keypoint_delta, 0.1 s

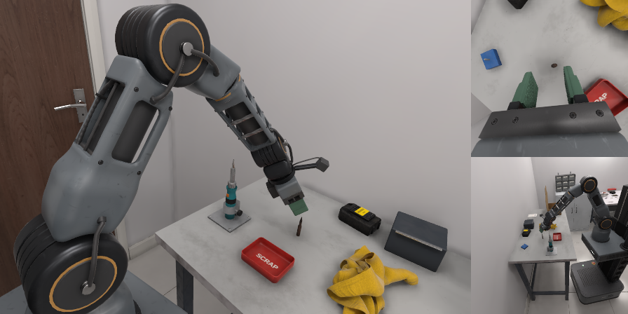R 191 383 591, 52 84 14, 10 10 -99, 45. Base. Camera 1317, 3 40 91, 100 -7 0

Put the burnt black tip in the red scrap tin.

R496528500502499499518487501 B500500500
